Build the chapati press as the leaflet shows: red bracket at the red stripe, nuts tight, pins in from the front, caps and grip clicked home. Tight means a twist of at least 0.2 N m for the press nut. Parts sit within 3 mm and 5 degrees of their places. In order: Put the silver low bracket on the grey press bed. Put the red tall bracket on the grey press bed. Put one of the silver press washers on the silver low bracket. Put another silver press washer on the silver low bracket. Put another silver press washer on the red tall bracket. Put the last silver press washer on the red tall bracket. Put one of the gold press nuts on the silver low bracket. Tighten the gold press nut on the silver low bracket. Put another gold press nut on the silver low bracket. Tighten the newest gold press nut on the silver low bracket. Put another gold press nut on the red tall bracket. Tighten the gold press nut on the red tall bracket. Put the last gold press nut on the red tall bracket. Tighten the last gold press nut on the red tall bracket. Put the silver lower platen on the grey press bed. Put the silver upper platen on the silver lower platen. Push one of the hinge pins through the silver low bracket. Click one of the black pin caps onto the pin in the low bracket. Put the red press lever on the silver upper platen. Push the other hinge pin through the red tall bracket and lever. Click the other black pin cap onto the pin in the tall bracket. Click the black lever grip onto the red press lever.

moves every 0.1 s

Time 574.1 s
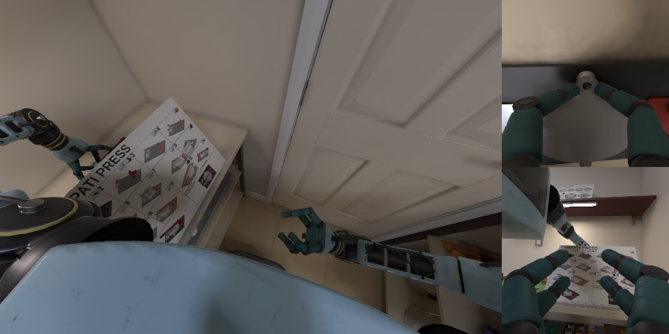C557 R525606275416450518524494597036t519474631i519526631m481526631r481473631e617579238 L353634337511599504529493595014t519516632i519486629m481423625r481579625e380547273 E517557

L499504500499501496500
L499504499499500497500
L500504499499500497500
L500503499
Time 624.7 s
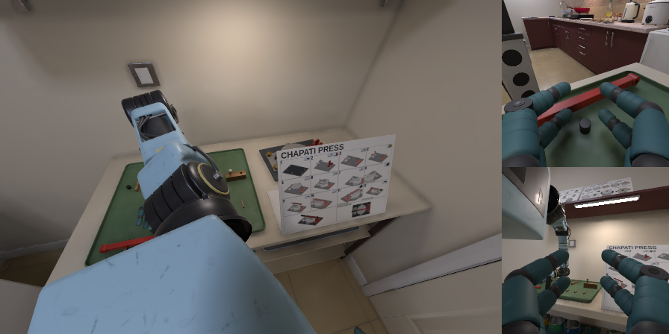C546 R548610242454450573586494550036t519474631i519526631m481526631r481473631e586583150 L415635311468521408406500533032t519524631i519476631m481476631r481525631e441550342 E563546

L500515499
hold
L500502499
hold
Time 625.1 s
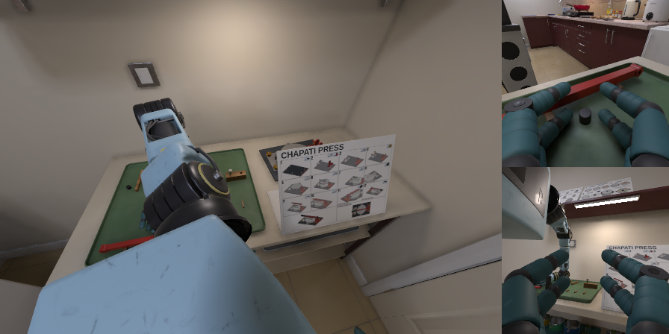C546 R548610242454450573586494550036t519474631i519526631m481526631r481473631e586583150 L415639312468522408406500533032t519524631i519476631m481477631r481525631e443554343 E563546

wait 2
Lt500486500i500509501r500492501
Lm500502500r500483495
Lt500488500i500509501m500510500r500483495
Li500510499m500510500r500483494
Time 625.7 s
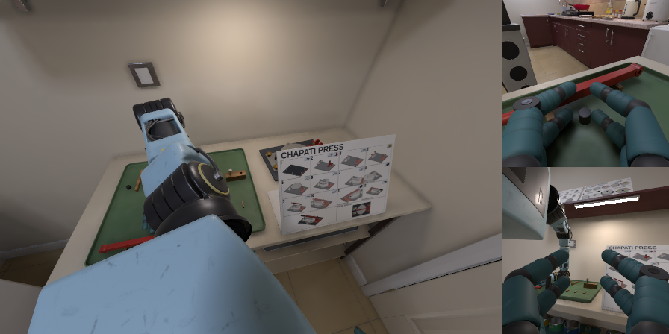C546 R548610242454450573586494550036t519474631i519526631m481526631r481473631e586583150 L415639312468522408406500533012t519511631i519483632m481479631r481512629e443554343 E563546

Lr500484492
Lr500485492
Lr500485492
Lr500485491
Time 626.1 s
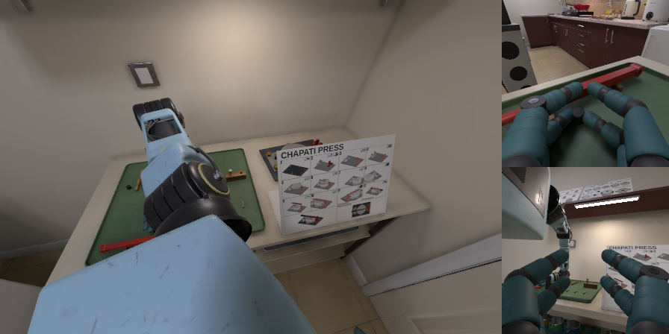C546 R548610242454450573586494550036t519474631i519526631m481526631r481473631e586583150 L415639312468522408406500533004t519510631i519490631m481478633r481504625e443554343 E563546

Lr500486491
Lr500486490
Lr500486490
hold
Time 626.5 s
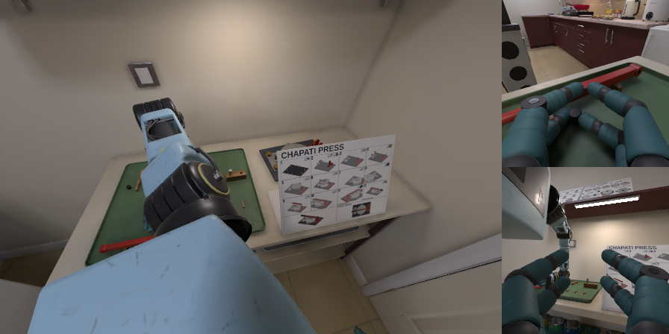C546 R548610242454450573586494550036t519474631i519526631m481526631r481473631e587583150 L415639312468522408406500533003t519510631i519490631m481476634r481499622e443553343 E563546

hold
L500498498
L499495498
L498492499
